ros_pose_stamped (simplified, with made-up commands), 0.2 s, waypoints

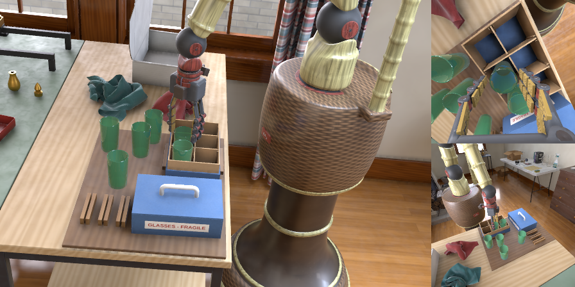R 482 6 875, 0 0 -100, -64 77 0, 71. Camera 928 1211 1729, -34 -75 -57, -93 35 11
pose: {position: {x: 0.4823, y: 0.0056, z: 0.8751}, orientation: {x: 0.338, y: -0.941, z: -0.001, w: 0.001}}
gripper: {position: 0.0707}

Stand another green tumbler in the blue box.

pose: {position: {x: 0.5048, y: -0.0055, z: 0.9286}, orientation: {x: 0.334, y: -0.943, z: 0.000, w: 0.001}}
